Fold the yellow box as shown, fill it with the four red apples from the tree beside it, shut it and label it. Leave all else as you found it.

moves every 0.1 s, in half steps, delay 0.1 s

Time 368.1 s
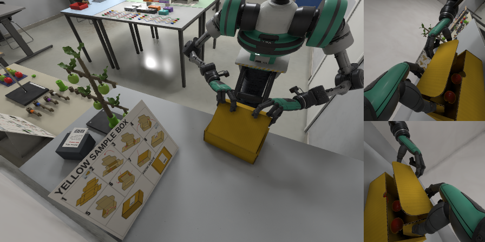C549 R542641390502577436547443433078t515500625i524593625m506593625r490540566l478539560e508634516 L577640370443577471581557491073t515496625i523408625m506409625r490459564l479461558e695635420

R491488494532504505500t500501500 L529486482510504487500t500502499r500500497l500500498
R483488479534502505500 L553484474510502502500l500499498
R480490473536500506500 L553490500504500515500t500505499i500497500m500497500r500500505l500500503e542494541
R478496470536498506500t499499499 L541496537498498526500i501496500
R468522458527502510500 L534498556493498531500i501496500
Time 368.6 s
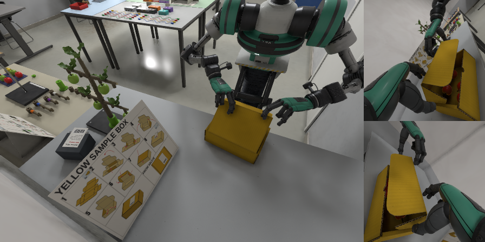C549 R538639388496592462547468418077t516501625i524593625m506593625r490540566l478539560e504633500 L586638367447582479585553492072t515497624i523409625m506409625r491460562l479460556e699631418

R460550449516504515500 L528500555493496529500i501498500
R466558460508504513500 L513506545498486524500
R479550478504502511500 L496512536505478521500
R493530493 L487514532507474519500
R498510500 L485516532509474520500i500501500
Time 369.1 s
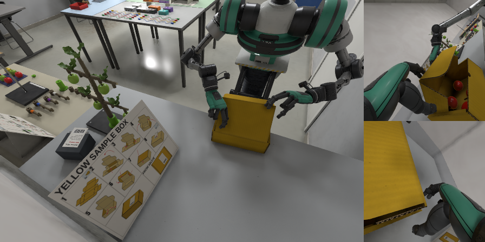C549 R530649379486596477547486413078t515500624i524593625m506593625r490540566l478539560e505632488 L591638379431567471570572499079t515500624i524405625m506407625r490459566l479461559e705636443

L487514532507474517500i500502500
L487514532507474517500
L485514532507474517500i500503500
L483516532507474517500
L475516532508476515500i500503501
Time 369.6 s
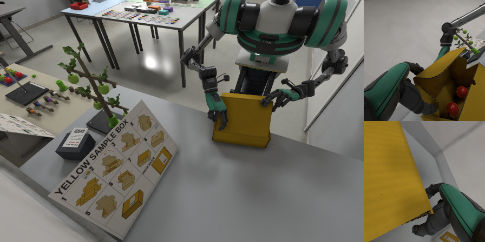C549 R529651379485596477547486413078t515500624i524593625m506593625r490540566l478539560e505632488 L587642388430556457552582522078t515500624i524405625m506407625r490459566l479461559e699640466

L462516532506482511500
L440516535503490507500i500503501
L424514532e408528554
L436516518t501499501e429522529
Rt506501501 L457520505i500499500e462516500
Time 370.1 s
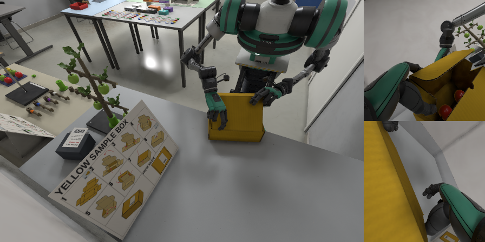C549 R528651379485596477548486413078t507500623i524593625m506593625r490540566l478539560e505632488 L574645396431552450542585531078t515501624i524408626m506407625r491460564l479461559e682645479

Rt512500502 L476516500r499500503e481512491
Rt514501502 L488510498e486506496
Rt517503502 L492506499t500497500e490504500
Rt519505502 Lt500496500r500500504e492502501
Rt519506502 Lr500500505
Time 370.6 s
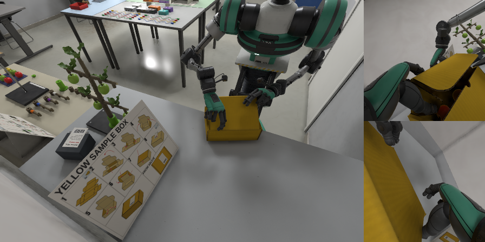C549 R528651379486596476549486414081t506497623i524593625m506593625r490540566l478539560e504632488 L570647396431553450543585531079t515501625i524407626m506407625r490461562l479461559e681646478

Rt519507502
Rt511505501 Lr500499504
Rt508504500 Lr500499505
Rt507504500
Rt505503500
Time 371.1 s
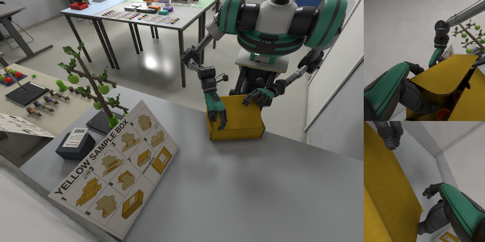C549 R529651379485596476548486413077t520501625i524593625m506593625r490540566l478539560e505632488 L570648397431553451543585531077t515500624i524407626m506407625r490460565l479461559e680646478

hold
Rt504502500 Lr501499504
Rt503501500
hold
Rt503501501 Lt499498500
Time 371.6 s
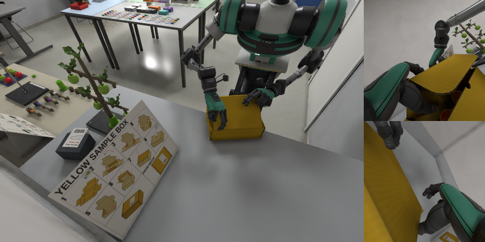C549 R529651379485596477548486413076t518502624i524593625m506593625r490540566l478539560e505632488 L570648397431553451543585531077t515500624i524407626m506407625r490460566l479461559e680646478

Rt503501501 Lr500500504
Rt503501501
hold
hold
Rt504502500
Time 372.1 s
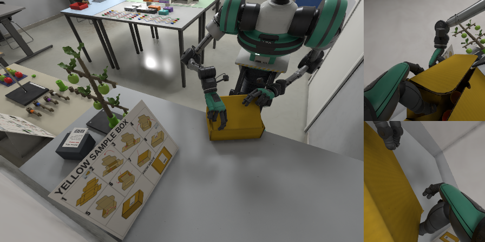C549 R529651379485596477548486413078t516500625i524593625m506593625r490540566l478539560e505632488 L570648397431553451543585531077t515500624i524407626m506407625r490459566l479461559e680646478

Rt504503500
hold
Rt504502500 Lr500501503
R504500501500502500500
hold
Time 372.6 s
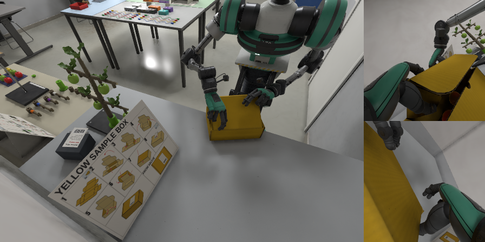C549 R529651379485596477548486413077t515501624i524593625m506593625r490540566l478539560e505632488 L570648397431553451543585531077t515500624i524407626m506407625r490460567l479461559e680646478

hold
hold
hold
hold
hold
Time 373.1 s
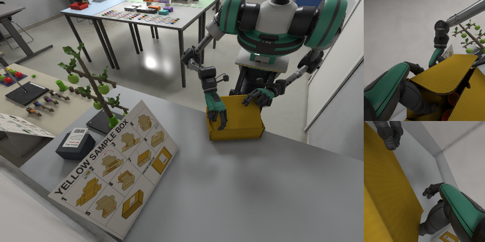C549 R529651379485596477548486413077t515501624i524593625m506593625r490540566l478539560e505632488 L570648397431553451543585531077t515500624i524407626m506407625r490460566l479461559e679646478

Rt503500500 Lt500498501r500500502
hold
hold
Rt504501501
Rt504501501 Lt500498500
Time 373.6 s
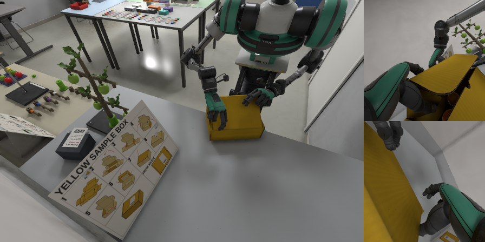C549 R529651379485596477547486413078t515500624i524593625m506593625r490540566l478539560e505632488 L570648397431553451543585531077t515500625i524407626m506407625r490460566l479461559e679646479

hold
hold
hold
hold
Lr500501501
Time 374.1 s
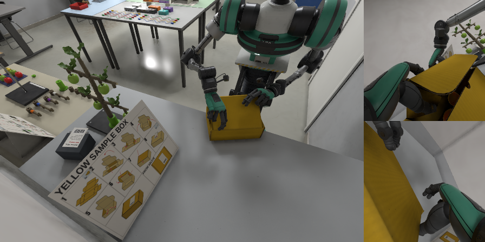C549 R529651379485596477547486413078t515500625i524593625m506593625r490540566l478539560e505632488 L570648397431553451543585531077t515500625i524407626m506407625r490460566l479461559e679646479

hold
Lt501498500
Rt504502500
Lr500500502
Rt505502500 Lt501498500
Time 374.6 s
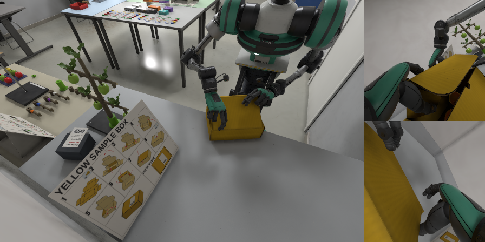C549 R529651379485596477547486413078t515500625i524593625m506593625r490540566l478539560e505632488 L570648397431553451543585531077t515500625i524407626m506407625r490460566l479461559e679646479

hold
hold
hold
hold
hold
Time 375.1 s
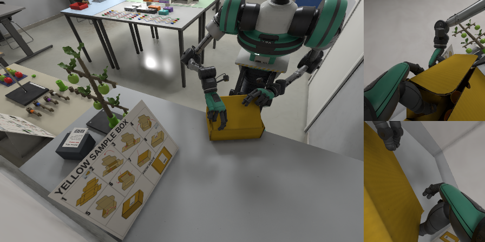C549 R529651379485596477547486413077t515501624i524593625m506593625r490540566l478539560e505632488 L570648397431553451543585531077t515499624i524407626m506407625r490460566l479461559e679646479

hold
hold
Lt500499500r500499502
hold
hold
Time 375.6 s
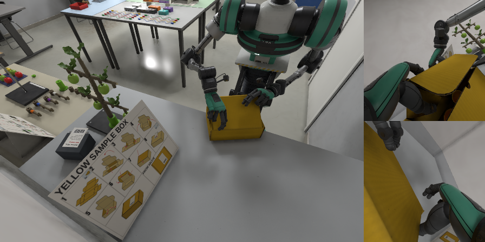C549 R529651379485596477547486413077t515501624i524593625m506593625r490540566l478539560e505632488 L570648397431553451543585531077t515500624i524407626m506407625r490460566l479461559e679646478

hold
hold
Lr501500501
hold
hold
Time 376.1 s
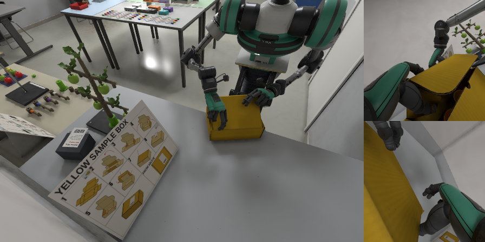C549 R529651379485596477548486413077t515501624i524593625m506593625r490540566l478539560e505632488 L570648397431553451543585531078t515500624i524407626m506407625r490460566l479461559e680646478

Lr500500502
Rt504501500 Lt500498500
hold
hold
Rt504500501
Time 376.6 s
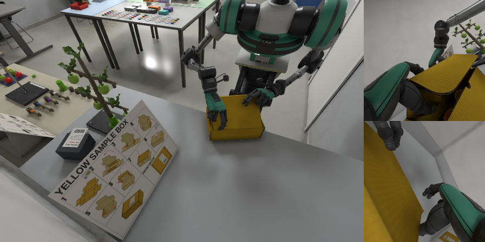C549 R529651379485596477548486413077t515501624i524593625m506593625r490540566l478539560e505632488 L570648397431553451543585531078t515500624i524407626m506407625r490460566l479461559e680646478

hold
hold
hold
Lt500497501
Rt504502500
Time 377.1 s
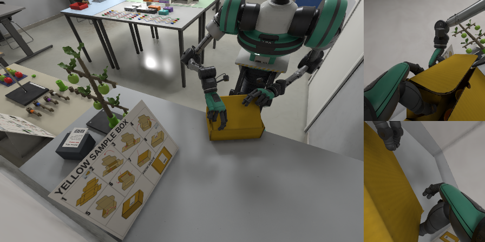C549 R529651379485596477547486413079t515499625i524593625m506593625r490540566l478539560e505632488 L570648397431553451543585531078t515500624i524407626m506407625r490460566l479461559e680646478

Rt504503500
hold
hold
R497500493 L493500491t500499500r499500502
R490500484 L485500481
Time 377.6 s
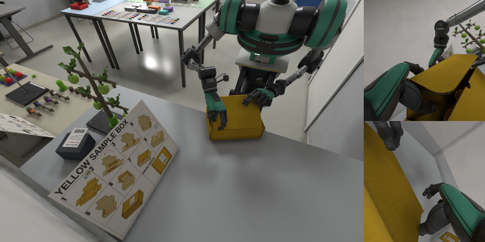C549 R529651379485596477548486413077t515501624i524593625m506593625r490540566l478539560e505632488 L570648396431553451543585531077t515499625i524407626m506407625r490460566l479461559e678646478

R484500473 L478500472
R479500466 L475500466
R477500464 L474502461
R477500464t504501501 L474500461r501500502e467518466
R477500464 L473500463e474518457
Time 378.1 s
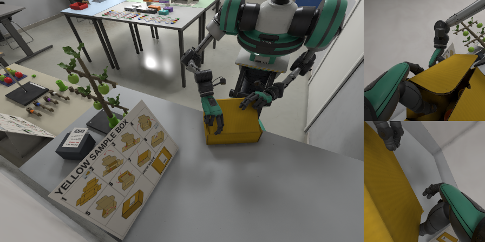C549 R524651372485596477548486413077t515501624i524593625m506593625r490540566l478539560e505631482 L564648390431553451543585531077t515499625i524407626m506407625r489460566l479461559e668649478

R477500464 L473500463e471516463
R486500473 L482500473e475510478
Lt500499500e489504490
L498500498
Rt504503500
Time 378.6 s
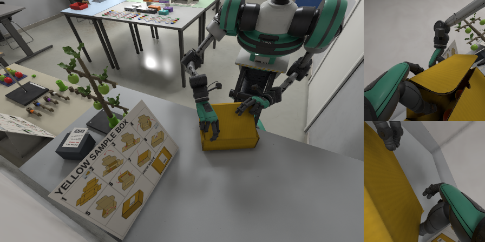C549 R519651365485596477548486413079t515499625i524593625m506593625r490540566l478539560e506629476 L559648383431553451543585531077t515500625i524407626m506407625r490460566l479461559e663652471

L498500498
hold
hold
hold
Rt505501500
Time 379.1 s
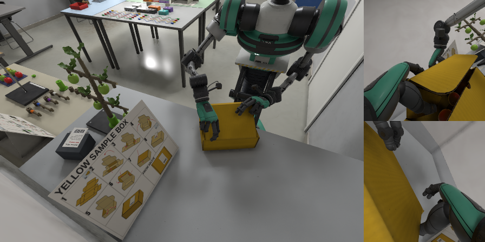C549 R519651365485596477548486413077t515501624i524593625m506593625r490540566l478539560e506629476 L559648383431553451543585531078t515500624i524407626m506407625r490460566l479461559e662652471

hold
hold
hold
hold
Rt505500501
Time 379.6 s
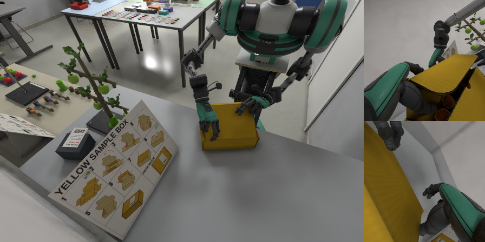C549 R519651365485596477548486413077t515501624i524593625m506593625r490540566l478539560e506629476 L559648383431553451543585531078t515500624i524407626m506407625r490460566l479461559e662652471

Lt500498500
hold
hold
hold
Rt506502500
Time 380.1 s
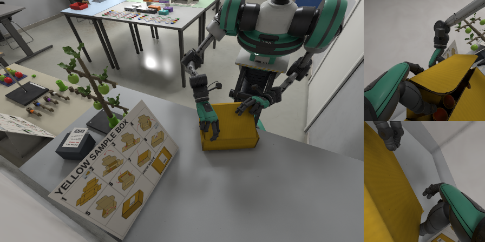C549 R519651365485596477548486413078t514500625i524593625m506593625r490540566l478539560e506629476 L559648383431553451543585531077t515500624i524407626m506407625r490460566l479461559e662652471

hold
hold
hold
hold
hold
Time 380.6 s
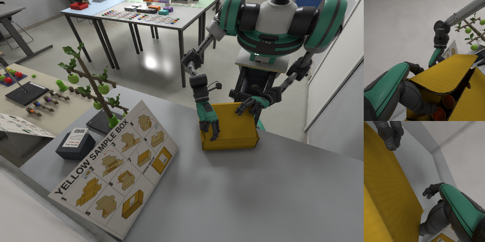C549 R519651365485596477548486413078t515500624i524593625m506593625r490540566l478539560e506629476 L559648383431553451543585531077t515500624i524407626m506407625r490460566l479461559e662652471

hold
hold
Lr499500503
Rt506501501
R504500499500506500500 L503500492500504500500
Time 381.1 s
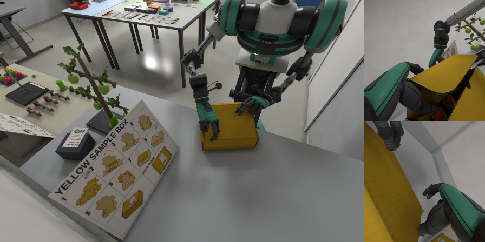C549 R519651365485596477548486413078t515500624i524593625m506593625r490540566l478539560e506629476 L559648383431553451543585531077t515500624i524407626m506407625r490460566l479461559e662652471

R507500497500510500500 L509502483500510500500r500499502
R511500496500516500500 L515502472500514500500
R513500494500520500500 L518500462500518500500e572498394
R515500494500524500500t505502500 L521500457500524500500t500498501r501500502e586484368
R517500493500526500500 L524502451500526500500e565478383
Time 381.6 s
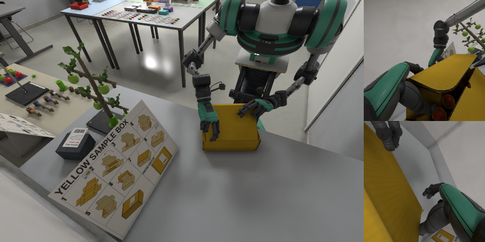C549 R519650364483596478539486409079t516500625i524593625m506593625r490540566l478539560e507630476 L561648379427553458546585526077t515500624i524407626m506407625r489460566l479461559e672653457

R519502493500528500500 L525500447500526500500e526484423
R519500495498528500500 L522496449500526500500
R521500495498528500500 L520494451500526500500t500498500
R523502494500528502500 L520496451500526500500
R525502494500528502500 L520496449500528500500r500499501
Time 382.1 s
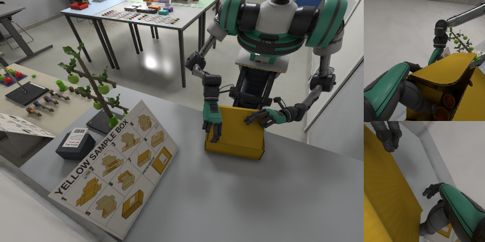C549 R522650363479596483516486402078t515500624i524593625m506593625r490540566l478539560e512633473 L567648367419553476551585515077t515500625i524407626m506407625r490460567l479461559e678650437

R525500494498528500500t505502500 L520494451500526500500
R519500495498518500500 L513494470500516500500
L504494488
Rt505502501 Lt499499500
L500496500498500500500
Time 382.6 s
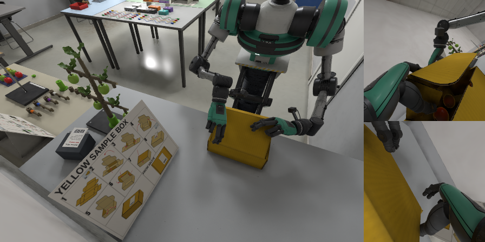C549 R526650362476596487500486401078t515500624i524593625m506593625r490540566l478539560e517635470 L570648358416553491553585507077t515499625i524407626m506407625r490460566l479461559e674648426

hold
hold
hold
hold
Lt500498500
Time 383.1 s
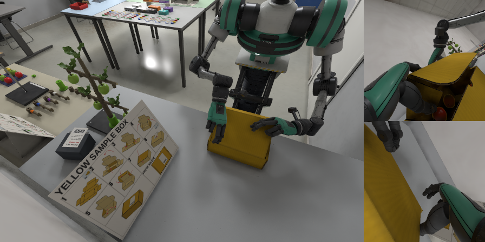C549 R526650362476596487500486401078t515500624i524593625m506593625r490540566l478539560e517635470 L570648358416553491553585506077t515500625i524407626m506407625r490460566l479461559e674648426

Lt500498499
R504502499500502500500
hold
hold
hold
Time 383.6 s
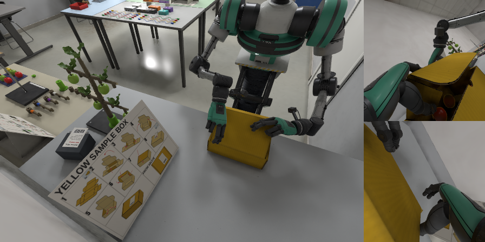C549 R526650362476596487499486401078t515500624i524593625m506593625r490540566l478539560e517635469 L570648358416553490553585506077t515499624i524407626m506407625r490460566l479461559e674648426

hold
Lt499499501
hold
Lt499499501
hold
